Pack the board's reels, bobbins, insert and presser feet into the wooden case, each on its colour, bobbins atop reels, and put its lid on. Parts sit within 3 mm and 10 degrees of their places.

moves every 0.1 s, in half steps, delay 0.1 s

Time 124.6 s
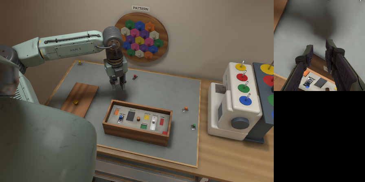C548 R475666410500600500591500542026e389611379

R431514581502466501500e476510485
R432512579500468500500e483508489
R430514582502468501500e486508491
R434514580503468500500e491508495
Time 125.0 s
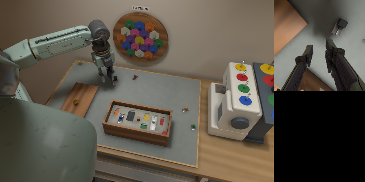C548 R460669427500600499578500563026e385613376

R431514581503468500500e494508498
R432514579502468501500
R431514581502466501500
R434514580502468501500
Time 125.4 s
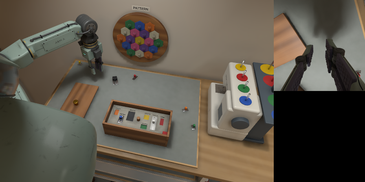C548 R446672444500600500561500579026e385615377

R433512582502468501500e519508515
R434514580502468501500e526506522
R433512582502468501500e531510523
R440512573503472500500e531512523
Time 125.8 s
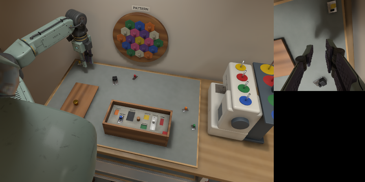C548 R431675461500600500540500592026e391618381

R452510559503476500500e531512523
R468506541502484501500e527508517
R482504524502490501500e518502512
hold
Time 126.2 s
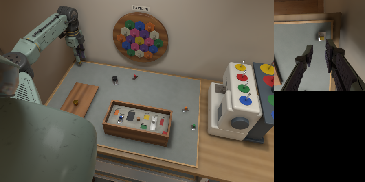C548 R421677472500600500526500597026e396620385

R500500503
hold
hold
hold
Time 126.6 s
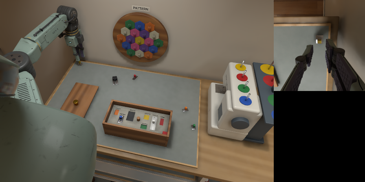C548 R421677473500600500524500597026e396620385

hold
R500522500
R500542503500498500500
R500544500
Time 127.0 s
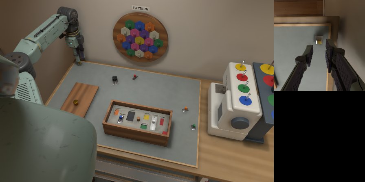C548 R421683473500600500524500597026e396622385

R502530501500500500474
R500516500
R500506500
R500502500
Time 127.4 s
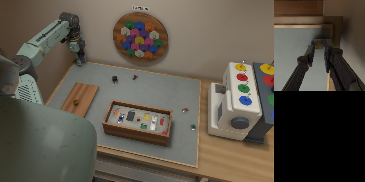C548 R421686473500600500524500597013e396624386

hold
hold
hold
hold
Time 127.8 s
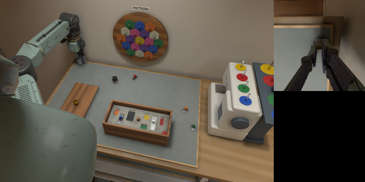C548 R421686473500600500524500597009e396624386

R500488500
R501472498
R505452494500496500500
R513440485500492500500e492464488
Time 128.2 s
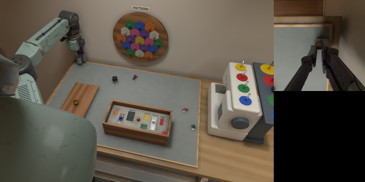C548 R421680472500600501523500597009e396622385

R528444466501486498500e480460483
R545456449501478498500
R558472436500470497500
R568482427501466496500e468480473
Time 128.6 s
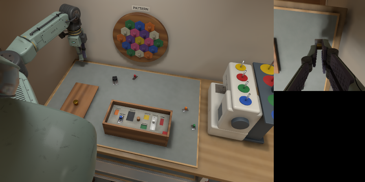C548 R430671463500600502508498600009e390615380

R569488422501464496500e472478474
R572488419501464496500e476476475
R572488419501464496500
R570488421500464497500
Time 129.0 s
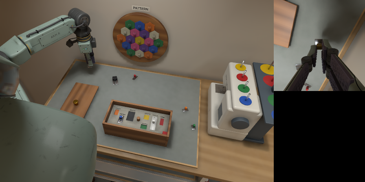C548 R447668444501600505479496598009e385610375

R573488420500464497500
R573486420501464498500e505470494
R575486419503464497500e511464496
R570488421503464497500e516468500
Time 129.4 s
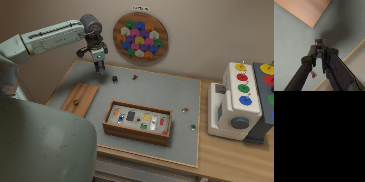C548 R462665427501600507454494589009e385604374

R570488421501464498500e520488511
R573488420501464498500e525502520
R573488420501464498500
R570488421501464498500e541494526
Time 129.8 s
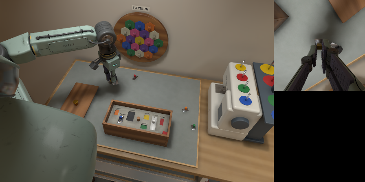C548 R475663413499600509435493576009e391602377

R572488419503464500500e550496531
R569490422503464500500e557494531
R572492422503462500500e566504539
R570494421502462501500e576498537
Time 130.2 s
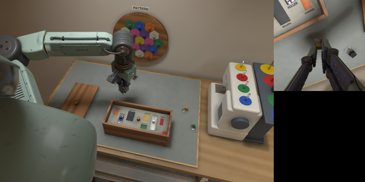C548 R490660396496599511417490555009e403601384

R570500421500464500500e582488529
R569502422501464498500e588504531
R564506428503468500500e585506529
R554508438502472501500
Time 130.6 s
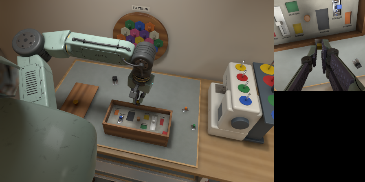C548 R505661380493599512406489533009e421600390

R537506458500480500500
R522504474500488500500
R509502489500494500500
hold
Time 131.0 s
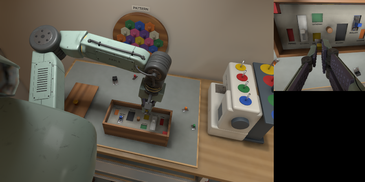C548 R511662373490599512403488522009e429598391

R500500500
hold
R500504500
R500522500
R500542500
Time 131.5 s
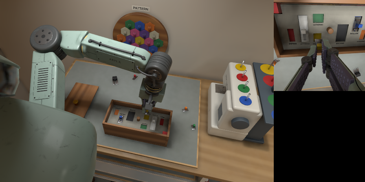C548 R511662374491599511403488522009e430599392

R500540500
R500524500
R500514500
R500508500
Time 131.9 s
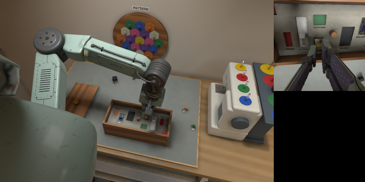C548 R511669373491599511403488522009e430602393

R503504497
R504502495498500499500
R501502498494500495500
R499504502488500490500
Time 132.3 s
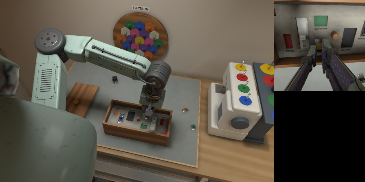C548 R511670373492599510403490523009e430603393

R497504503485500487500
R496506505485500487500e463524498
hold
R500502503497500497500
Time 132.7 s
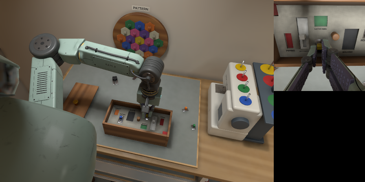C548 R510671374500600500403500523009e422608393

hold
hold
R500500500500500500510
R500500500500500500508
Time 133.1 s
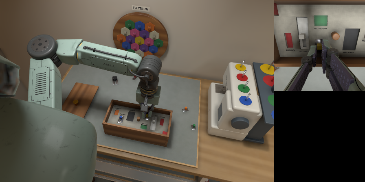C548 R510672374500600500403500523009e422608393

hold
hold
R500492500
R500478500
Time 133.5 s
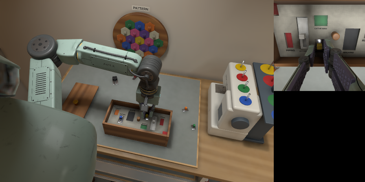C548 R510671374500600500403500523017e422608393

R502460501500498500507
R507440504
R524440509500494500500
R544454518499488502500
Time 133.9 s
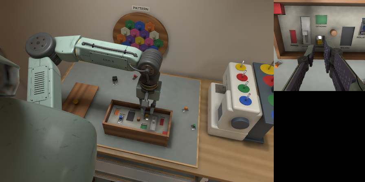C548 R511662374500600500402500522024e424604392

R568480528499484502500
R587502536500478500500e581490505
R599518540501476498500e591494503
R601526541501474498500
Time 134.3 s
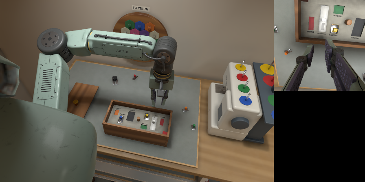C548 R527658381499600499400499509024e440602393

R595536539501476498500
R590552535501476498500
R580562532501480498500
R568564528501482498500
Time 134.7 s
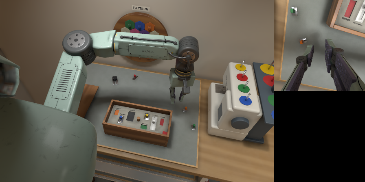C548 R548669390499600499401499490024e458608394

R552554522501486498500e548528495
R535536514501492498500e531512494
R518520507501496498500e515506497
Re506502499
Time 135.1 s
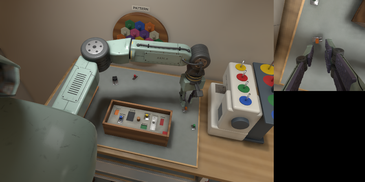C548 R556676393499600499401499483024e466612393

R502504501
hold
R500500500
R500510500
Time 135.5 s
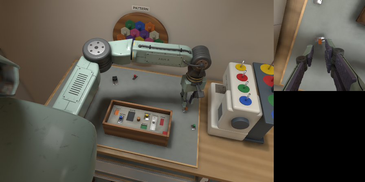C548 R556677393500600499402499483024e466612393

R500532500500496500500
R498544499
R497536500
R499522502501498498476
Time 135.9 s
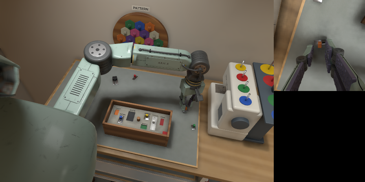C548 R556685393500600499402499481024e466616393

R500512500
R500506500500500500500
hold
hold
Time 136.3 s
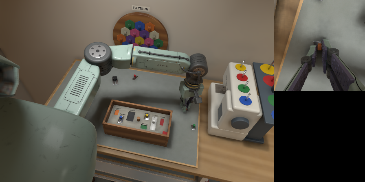C548 R556686393500600499402500480008e466617394

hold
hold
hold
R500486500
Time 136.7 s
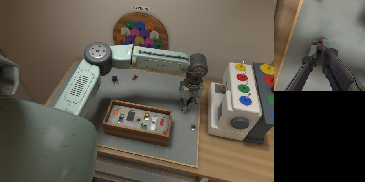C548 R556686393500600499402500480007e466617394

R498468499500502500500
R488446498502508501500
R475434495502518501500e478460498
R452434492503534503500
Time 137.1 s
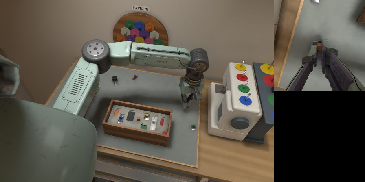C548 R554676393500600500401500487007e463612393

R429440488503552503500
R413448486503564503500
R405456484505570504500e411478504
R399462481506574502500e402480500
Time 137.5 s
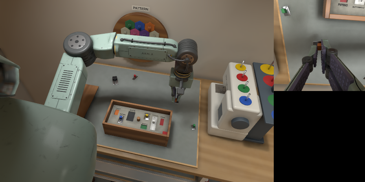C548 R537664390500600504404498530007e447606394

R396470482506578502500e396492497
R395484483506578502500e391504493
R393494482504580501500e387520490
R390500479504582501500e379532483
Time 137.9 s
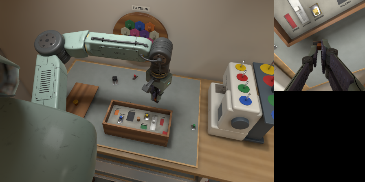C548 R515660385503600509436495577007e423606393

R392504481504580498500e378546475
R392506481504580498500e373556465
R394506480503578497500e379562455
R406506482503570497500e391564449
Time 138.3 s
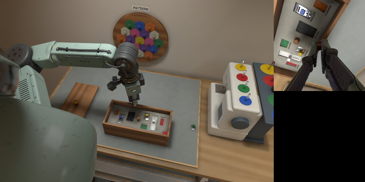C548 R492661381511599508488493599007e397617385

R419508485503562497500e413560449
R444506490501544498500
R468504495500524500500
R487502497499510502500
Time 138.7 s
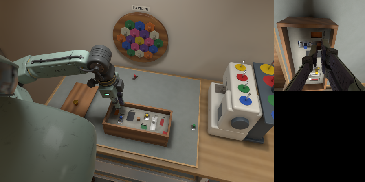C548 R479662378515599505521491597007e383626377

R496500499500504500500
R500500500
hold
R502504501
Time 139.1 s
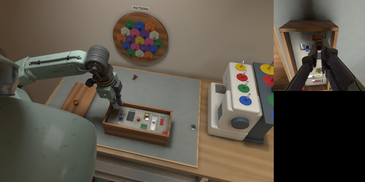C548 R479662378515599505523491597007e383627376

R502522501
R503542500
R501540498
R500526500
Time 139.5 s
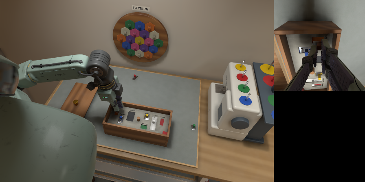C548 R479668378515599505522492597007e382631376

R498512499
R498508499
R496504499
R494502498499500502500
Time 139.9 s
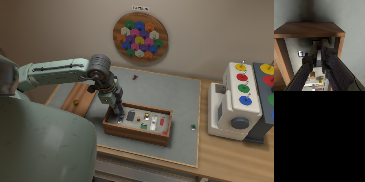C548 R479671378515599505522491597007e382632375

R497502497498500509500
R503504500496500517500
R506506502493500521500
R507506504493500521500e540466530
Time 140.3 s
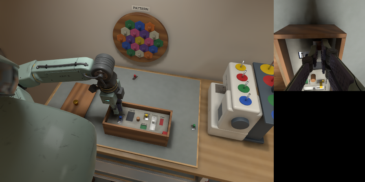C548 R479671378505600502523497597007e387628380

hold
hold
R500500500500500500500
hold
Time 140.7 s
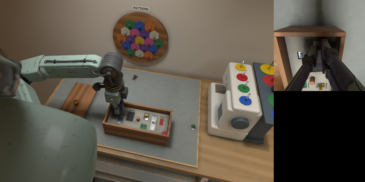C548 R479672378500600500523500597007e390625382

R500500500500500500510
R500498500500500500508
hold
hold
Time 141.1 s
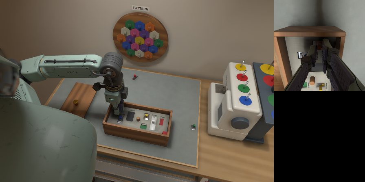C548 R479672378500600500523500597015e390625382

R500498500
R500488500
R502474501500500500511e503466497
R502456510500496500500e504452495
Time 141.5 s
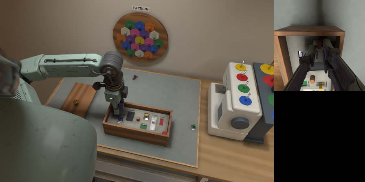C548 R480669378500600500523500597016e390622382

R506446521500488500500
R513460544500476500500
R519484568500464500500
R524508587500454500500
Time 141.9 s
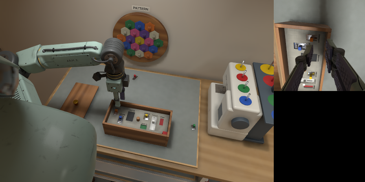C548 R483661390500600500503500600026e393616383

R526522597500450500500e530494517
R529530604500446500500e536496519
R529530607503444500500e538502521
R530532602503446500500e543508523
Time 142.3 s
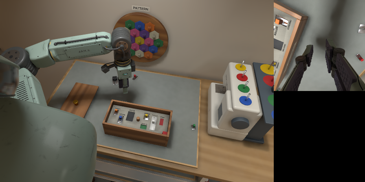C548 R488667411499600500464500593026e401616387

R530532605503446500500e548510524
R529534604501446498500e551514524
R528532601501446498500e556512523
R525530593503452500500e557512521
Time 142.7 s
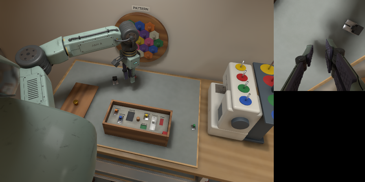C548 R494673433499600499431501573026e412618392

R524526582503458500500e553512518
R515520557503470500500
R509514536503480500500
R504506514
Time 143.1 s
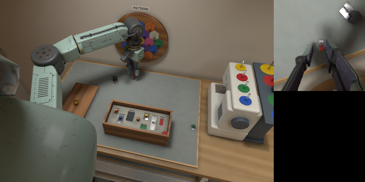C548 R497677443499600499419500558026e420620395

hold
R500500500
hold
R500504500
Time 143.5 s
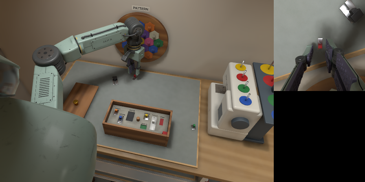C548 R497677443500600500419500558026e421620395

R499520502
R497538503500498500500
R499542502
R500532500500500500474
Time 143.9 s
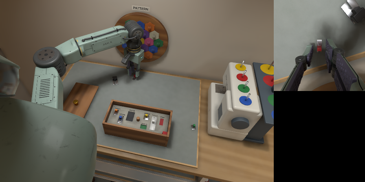C548 R496683444500600500418500557026e420624395

R500518500500500500500
R500508500
R500504500
hold
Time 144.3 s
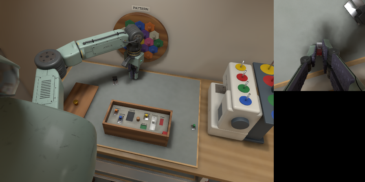C548 R496686444499600500418500557010e420625395

hold
R500486500e498488499
R501470498e501478498
R505448488500498500500e498470496
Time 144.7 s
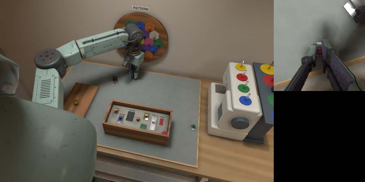C548 R496683444500600500418500557009e420623395

R509438474498496499500e492470494
R516440449500494497500e489468494
R524452427498490496500e485474493
R532466407499488494500e485480493
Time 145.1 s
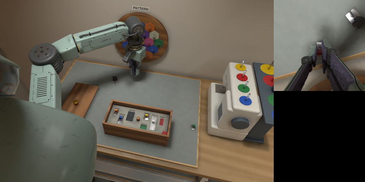C548 R501670431502600500415502552009e418617394

R534472399498486493500
R535476394497486495500
R537476396497484495500e500484497
R537478396498486493500e503480497
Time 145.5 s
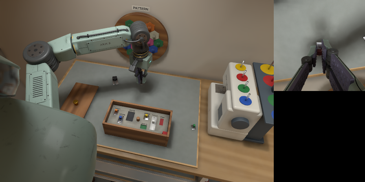C548 R508665412505600500411505544009e416614393

R537476393498486493500e510478498
R535480394498486493500e516482500
R538482394499486494500e524480502
R538492394499486494500e532480503
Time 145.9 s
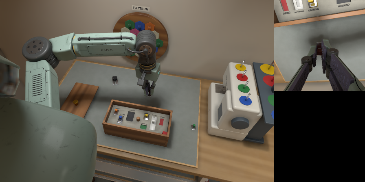C548 R516661387510599502406509534009e419609393

R537500396498486493500e534482502
R533504403498486493500
R529506415499488494500
R521506440500492497500
